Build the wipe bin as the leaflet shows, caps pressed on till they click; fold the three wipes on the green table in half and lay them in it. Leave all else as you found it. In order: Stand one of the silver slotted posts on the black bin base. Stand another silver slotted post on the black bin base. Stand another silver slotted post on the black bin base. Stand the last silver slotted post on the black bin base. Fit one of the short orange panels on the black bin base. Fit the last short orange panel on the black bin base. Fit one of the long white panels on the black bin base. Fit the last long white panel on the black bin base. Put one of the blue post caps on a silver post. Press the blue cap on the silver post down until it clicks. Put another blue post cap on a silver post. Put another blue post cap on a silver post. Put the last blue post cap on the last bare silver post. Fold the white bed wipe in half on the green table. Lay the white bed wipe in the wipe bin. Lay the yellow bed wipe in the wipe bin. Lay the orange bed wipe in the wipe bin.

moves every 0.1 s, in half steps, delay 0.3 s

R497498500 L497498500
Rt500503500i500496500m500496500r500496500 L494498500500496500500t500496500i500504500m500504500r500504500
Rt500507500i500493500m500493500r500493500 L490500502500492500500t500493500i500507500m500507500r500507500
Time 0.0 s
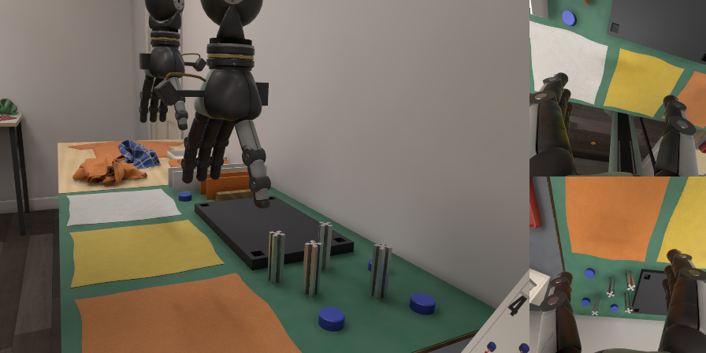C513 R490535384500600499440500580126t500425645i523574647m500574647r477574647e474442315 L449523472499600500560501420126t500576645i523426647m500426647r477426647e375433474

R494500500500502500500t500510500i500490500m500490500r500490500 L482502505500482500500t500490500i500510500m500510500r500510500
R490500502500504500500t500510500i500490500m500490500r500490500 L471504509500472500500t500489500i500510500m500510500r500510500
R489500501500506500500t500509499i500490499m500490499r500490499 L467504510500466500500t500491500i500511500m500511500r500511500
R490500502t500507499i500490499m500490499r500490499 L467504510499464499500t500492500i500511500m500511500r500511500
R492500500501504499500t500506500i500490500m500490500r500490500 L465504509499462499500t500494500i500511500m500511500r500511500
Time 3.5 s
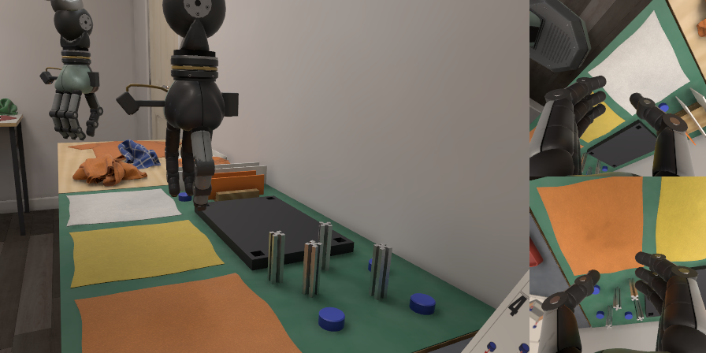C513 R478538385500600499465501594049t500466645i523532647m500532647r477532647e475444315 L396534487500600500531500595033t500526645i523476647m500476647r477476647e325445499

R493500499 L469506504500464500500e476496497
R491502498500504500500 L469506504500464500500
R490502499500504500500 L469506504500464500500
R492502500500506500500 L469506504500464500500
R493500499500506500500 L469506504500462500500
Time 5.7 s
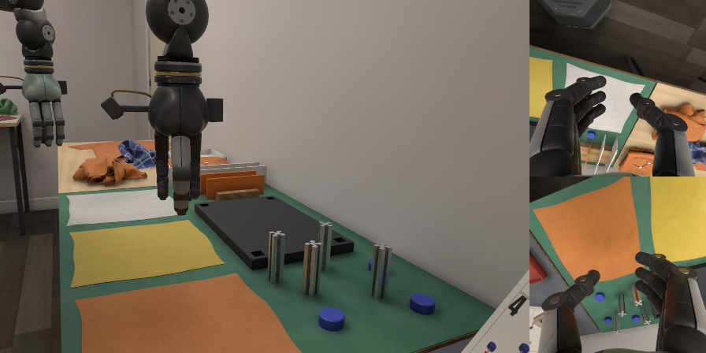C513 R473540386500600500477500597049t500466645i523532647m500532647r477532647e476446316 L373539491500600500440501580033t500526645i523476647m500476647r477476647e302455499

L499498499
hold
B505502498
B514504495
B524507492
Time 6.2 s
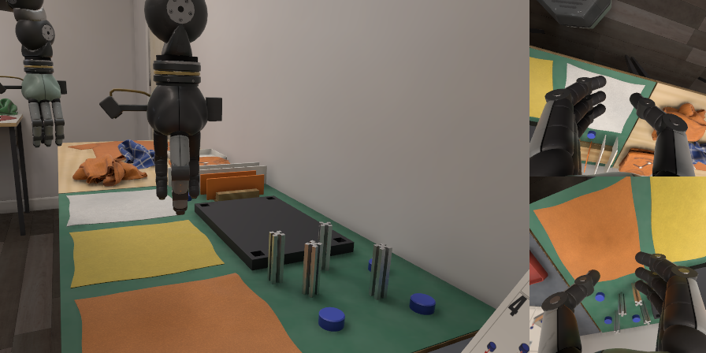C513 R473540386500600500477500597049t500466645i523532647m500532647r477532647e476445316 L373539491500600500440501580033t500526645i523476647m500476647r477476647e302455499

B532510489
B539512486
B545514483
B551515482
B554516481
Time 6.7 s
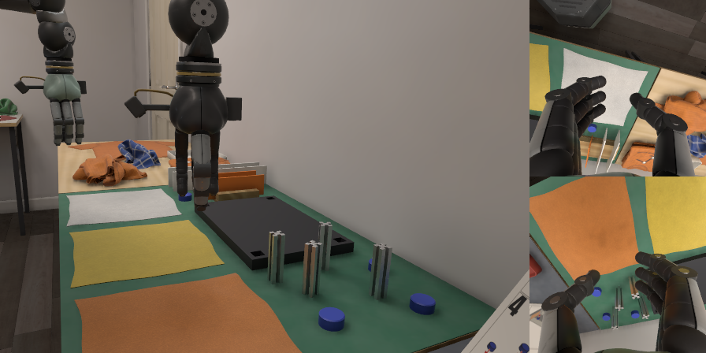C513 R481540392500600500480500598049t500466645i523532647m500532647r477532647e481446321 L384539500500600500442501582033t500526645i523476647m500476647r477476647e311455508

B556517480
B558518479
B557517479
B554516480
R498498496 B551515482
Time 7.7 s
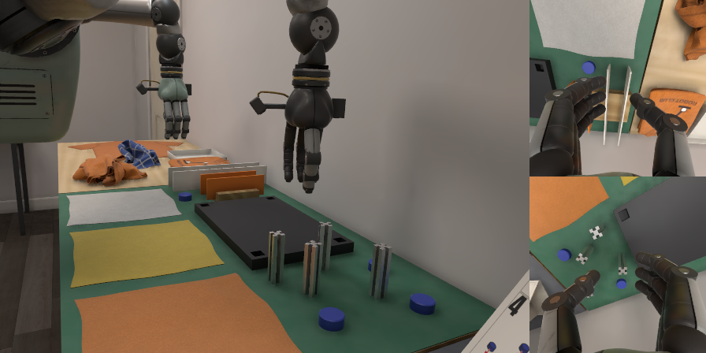C513 R521540419500600499494501600049t500466645i523532647m500532647r477532647e510445348 L440539539500600499454501589033t500526645i523476647m500476647r477476647e368455557

hold
hold
R498506496 B500500500
R503516497
R510532498500502500500
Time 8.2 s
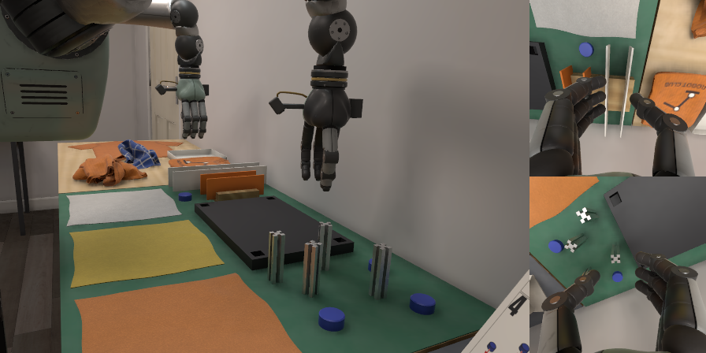C513 R527540422500600500496500600049t500466645i523532647m500532647r477532647e516445352 L449539544500600499456501590033t500526645i523476647m500476647r477476647e380455565

R511544497
R507548495
R505548494501502499500
R504548496
R501550499e510524509
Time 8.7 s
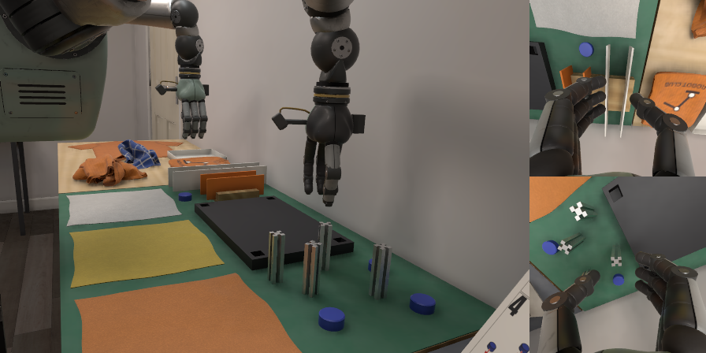C513 R529548421500600499497501600049t500466645i523532647m500532647r477532647e518449353 L449539544500600499456501590033t500526645i523476647m500476647r477476647e380455565

R499550499e511522512
R499548499e511526512
R499536499e508518510
R499522499
hold
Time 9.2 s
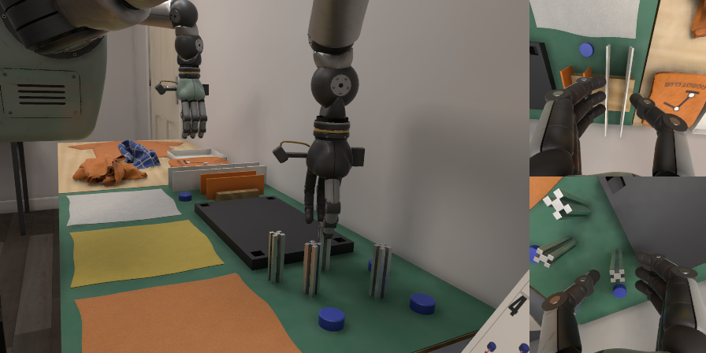C513 R529562421500600500498500600049t500466645i523532647m500532647r477532647e521456355 L449539544500600500456501590033t500526645i523476647m500476647r477476647e380455565

hold
R499498499
hold
Rt500502500i500498500m500498500r500498500
Rt500505500i500495500m500495500r500495500
Rt500508500i500492500m500492500r500492500
Rt500511500i500489500m500489500r500489500
Rt500512500i500488500m500488500r500488500
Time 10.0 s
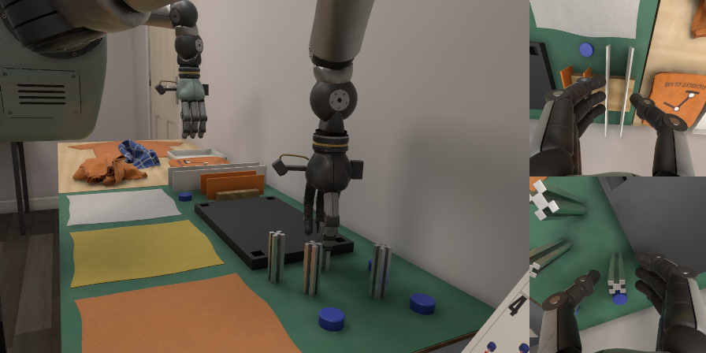C513 R529566421501600500498500600049t500466645i523532647m500532647r477532647e522459356 L449539544500600500456501590033t500526645i523476647m500476647r477476647e380455565

Rt500512500i500489500m500489500r500489500
Rt500508498i500496499m500496499r500496499
Rt500501500i500499500m500499500r500499500
Rt500499500i500498500r500498500
Rt500508498i500496499m500495499r500496499
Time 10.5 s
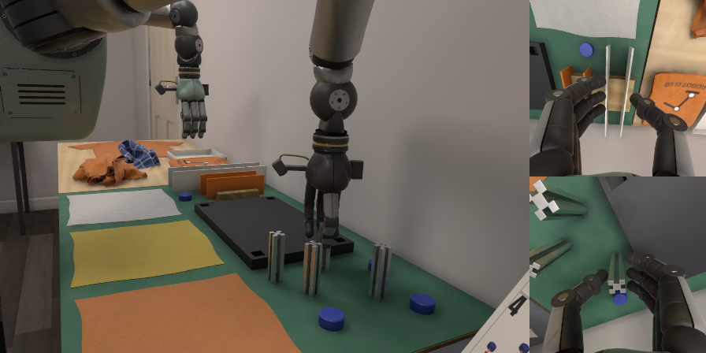C513 R529566421501600500498500600021t500479645i523518647m500518647r477518647e522459356 L449539544500600500456501590033t500526645i523476647m500476647r477476647e380455565

Rt500514495i500493498m500492498r500493498
hold
Rt500510496i500496499m500491497r500496499
Rt500507498m500489497
Rt500505499m500488496
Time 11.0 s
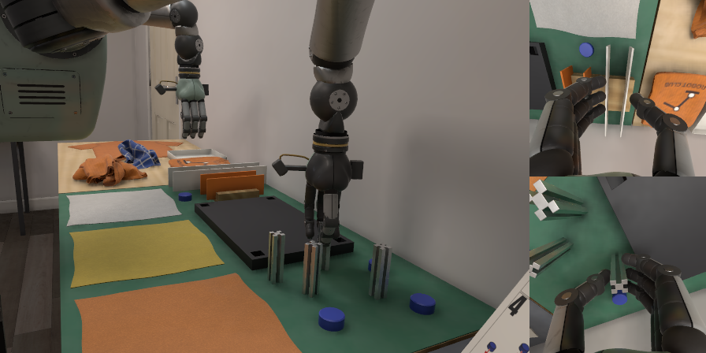C513 R529566421501600500498500600015t500484644i523513645m500517647r477513645e522459356 L449539544500600500456501590033t500526645i523476647m500476647r477476647e380455565

Rt500504499i500501500r500501500
Rt500503499i500501501m500491497r500501501
R499498499t500502499i500502501m500493498r500502501
R499490499t500501500i500502501r500502501
R499476499
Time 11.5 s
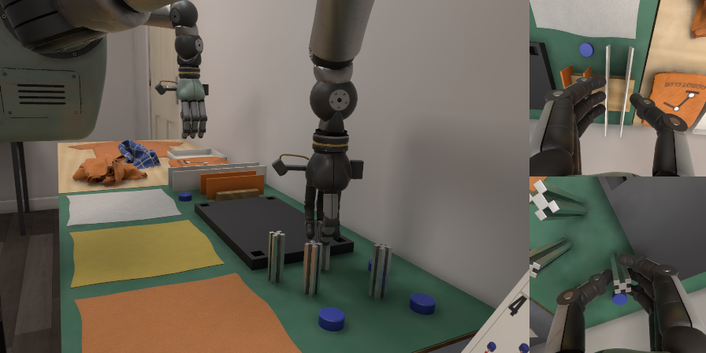C513 R529566421501600500498500600015t500486644i523509645m500518647r477509645e522459356 L449539544500600500456501590033t500526645i523476647m500476647r477476647e380455565

R499452499
R497434503t500502499i500501500r500501500
R493438526500496500500m500495498
R488454546500494500500
R485474564499492501500t500504499m500493498e506478562
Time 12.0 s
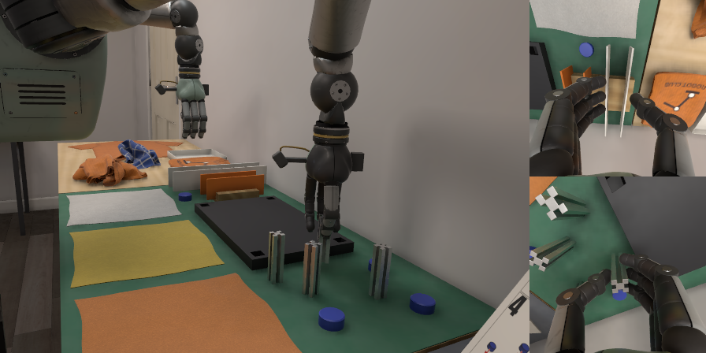C513 R529561421501600500498500600016t500484645i523511646m500517647r477511646e521456355 L449539544500600499456501590033t500526645i523476647m500476647r477476647e380455565

R482490570499490501500t500506498i500498500m500492498r500498500e508486572
R481498572500490500500t500508498e507494576
R481500572503490500500e504498573
R481500572501488501500t500506498
R482500570500490500500t500503499i500501500m500493498r500501500
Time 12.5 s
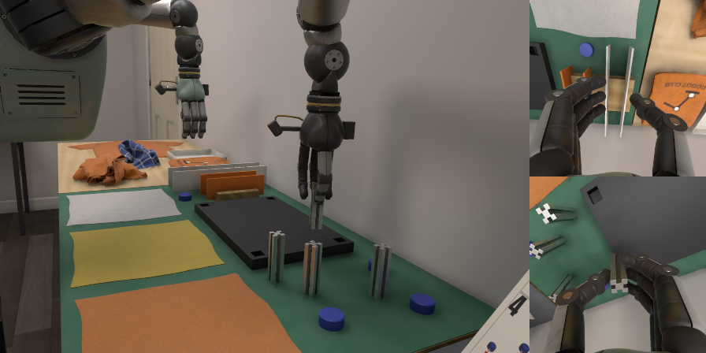C513 R526551434500600500492500600015t500484645i523512646m500517647r477512646e521450366 L449539544500600500456501590033t500526645i523476647m500476647r477476647e380455565

R482500570501490499500t500501499
R482498570503490500500i500502501m500494498r500502501
R482498570501490501500t500501500
R482500570500490500500m500495499e484502577
R482500570501490499500t500501500i500501500m500496499r500501500e480500576
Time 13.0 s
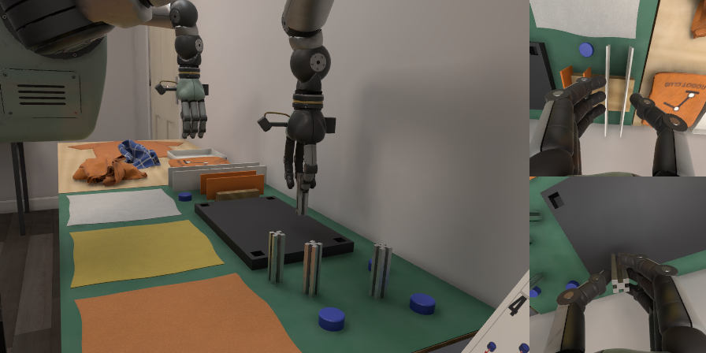C513 R522551454500600500482500598015t500484645i523511646m500517648r477511646e521450386 L449539544500600500456501590033t500526645i523476647m500476647r477476647e380455565

R481498572501490499500
R482498570503490500500
R481500569501490501500i500501500r500501500
R481500569500490500500
R481498572501488499500m500497499
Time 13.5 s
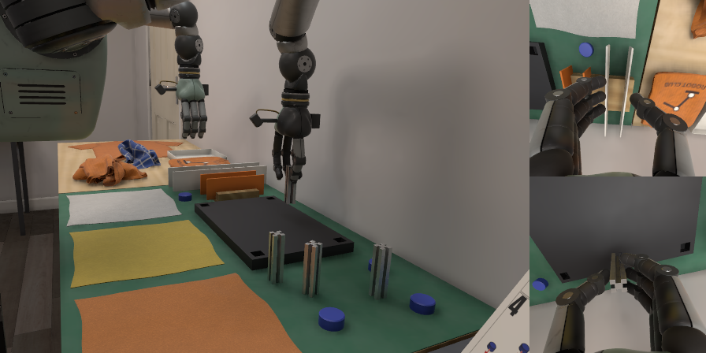C513 R517551474500600500473500596016t500483645i523513646m500517648r477513646e517450405 L449539544500600500456501590033t500526645i523476647m500476647r477476647e380455565

R482498570501490499500
R482500570500490500500
R484500569500490500500e448514572
R483498566503490500500e447512568
R488496549503492500500
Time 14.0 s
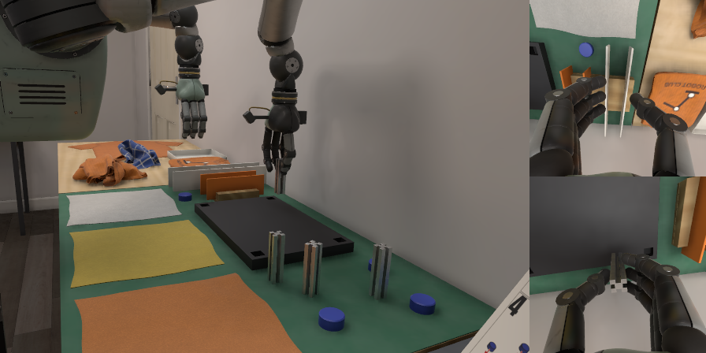C513 R513551494500600500463500593016t500483645i523513646m500517648r477513646e508453424 L449539544500600500456501590033t500526645i523476647m500476647r477476647e380455565

R492498530
hold
R497498500501500499500
hold
hold
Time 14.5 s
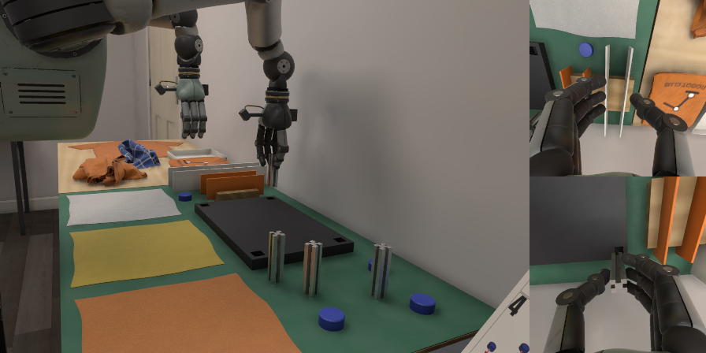C513 R509552510499600500456499590016t500483645i523513646m500517648r477513646e497456438 L449539544500600499456501590033t500526645i523476647m500476647r477476647e380455565

R500498497
hold
R501498496
R503498494
hold
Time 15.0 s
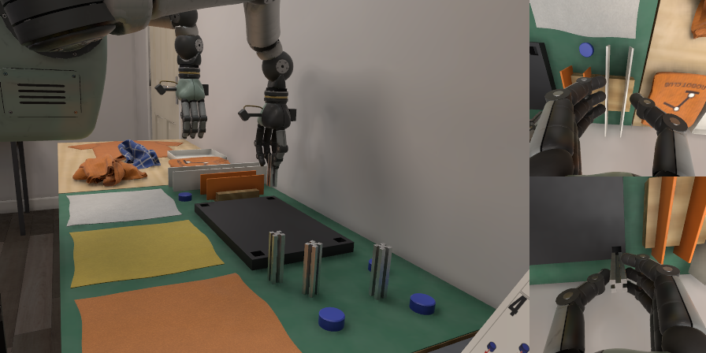C513 R509552510500600501456499590016t500483645i523513646m500517648r477513646e496457438 L449539544500600499456501590033t500526645i523476647m500476647r477476647e380455565

hold
hold
R497500497
R497504497
R496510496
R497516494
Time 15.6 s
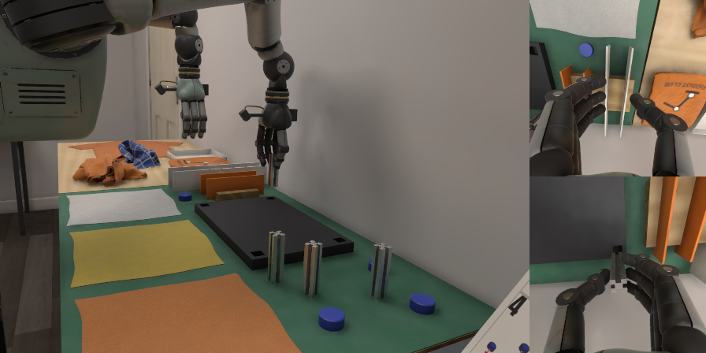C513 R510552510500600501456499590016t500483645i523513646m500517648r477513646e497457438 L449539544500600499456501590033t500526645i523476647m500476647r477476647e380455565

R497518494501500499500
R496516496
R496516496503498500500
R496516496503498500500
R498512496
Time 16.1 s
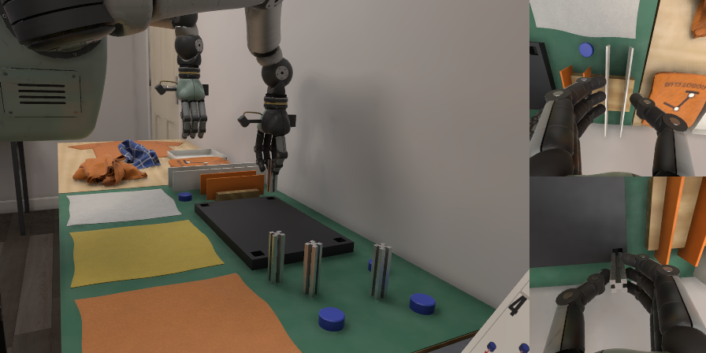C513 R509556510500600501456499590016t500483645i523513646m500517648r477513646e497459438 L449539544500600499456501590033t500526645i523476647m500476647r477476647e380455565

R498506496501500499500
hold
hold
hold
hold
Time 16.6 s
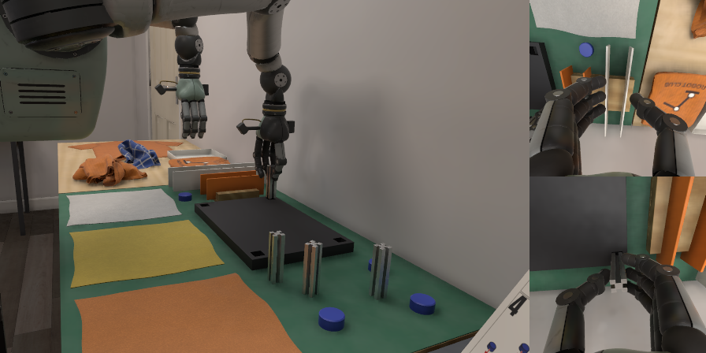C513 R508559510501600503456498590016t500483645i523513646m500517648r477513646e499461437 L449539544500600499456501590033t500526645i523476647m500476647r477476647e380455565

hold
R497498497
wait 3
R500498497
R501500499
hold
R499502499
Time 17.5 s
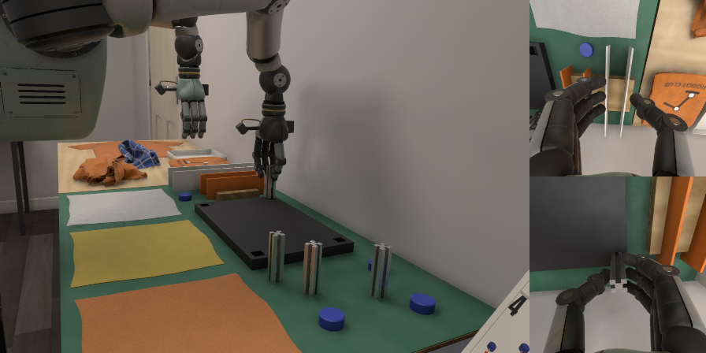C513 R508559510501600503456498590016t500483645i523513646m500517648r477513646e499461437 L449539544500600499456501590033t500526645i523476647m500476647r477476647e380455565

R498502496
R498504496
R500504497
R500504497
R500502497
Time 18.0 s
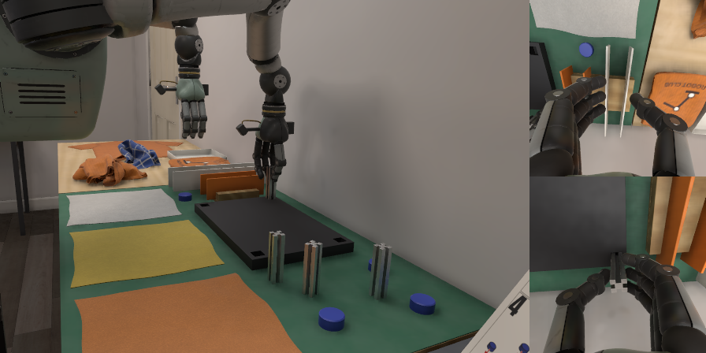C513 R508560510501600502455498590016t500483645i523513646m500517648r477513646e499461437 L449539544500600499456501590033t500526645i523476647m500476647r477476647e380455565

R499502499
hold
hold
hold
R498500496
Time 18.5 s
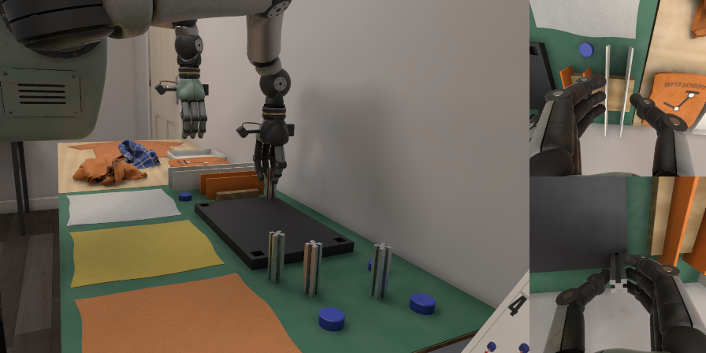C513 R508562510501600503456498590016t500483645i523513646m500517648r477513646e499462438 L449539544500600499456501590033t500526645i523476647m500476647r477476647e380455565

R500504494
R498506496
R498506496
R498504496
R500504497
R500504497
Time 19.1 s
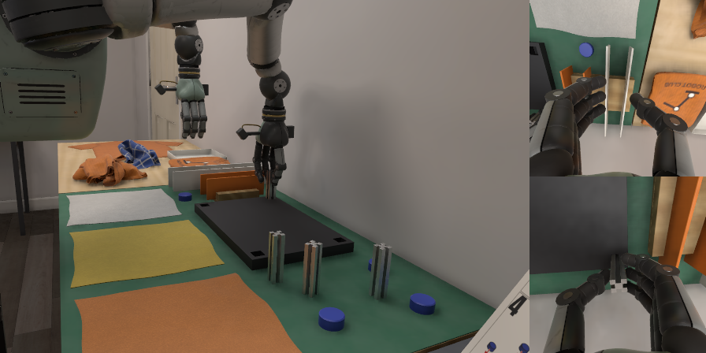C513 R508563510501600503456498590016t500483645i523513646m500517648r477513646e499463438 L449539544500600499456501590033t500526645i523476647m500476647r477476647e380455565

R497504497
hold
hold
hold
R500502497
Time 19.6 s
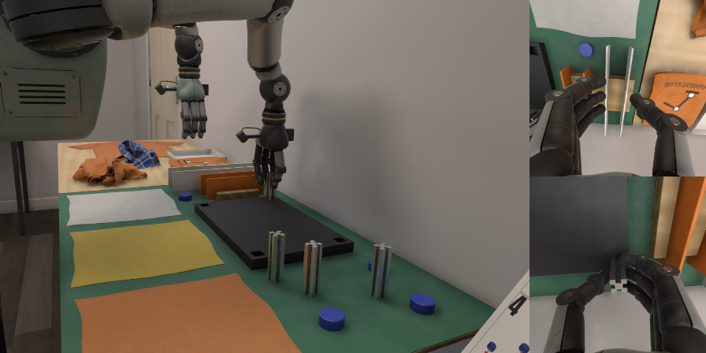C513 R508565510501600503456498590016t500483645i523513646m500517647r477513646e499464438 L449539544500600499456501590033t500526645i523476647m500476647r477476647e380455565

R500504497
hold
R498504496
hold
hold
hold
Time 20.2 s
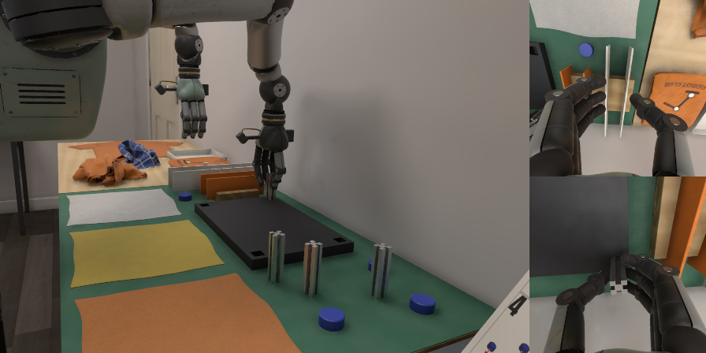C513 R508565510501600503455498590016t500483645i523513646m500516647r477513646e499464438 L449539544500600499456501590033t500526645i523476647m500476647r477476647e380455565

R500496497
hold
R499494499
R499492499
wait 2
R498498496
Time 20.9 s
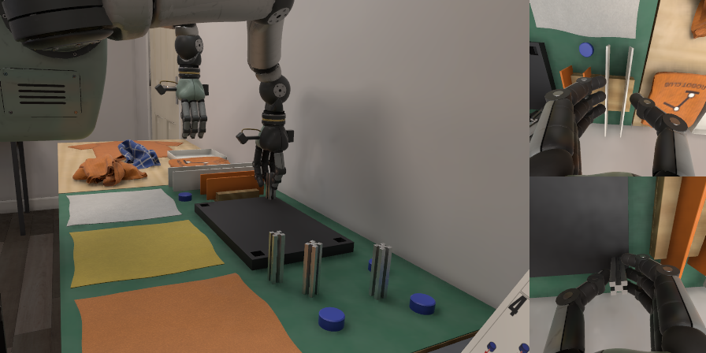C513 R508565510501600503455498590016t500483645i523513646m500517647r477513646e499465438 L449539544500600499456501590033t500526645i523476647m500476647r477476647e380455565

hold
Rt500511498m500491499
Rt500522492m500482493
Rm500482492
Rt500518493m500480491
Rt500515493m500478490
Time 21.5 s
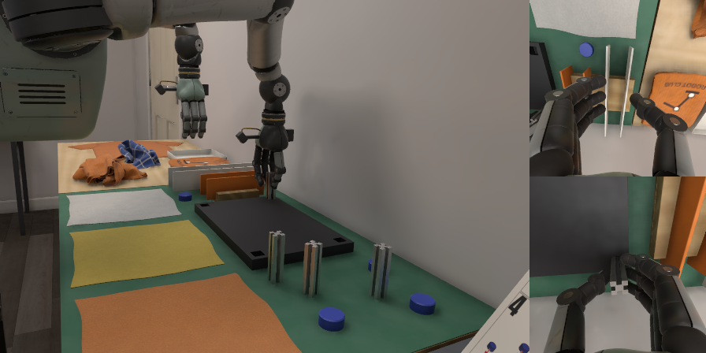C513 R508565510501600503455498590015t500485646i523513646m500517648r477513646e499464438 L449539544500600499456501590033t500526645i523476647m500476647r477476647e380455565

Rt500515494
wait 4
R500498497
R500500494
R501502493
R501502493
R500504494
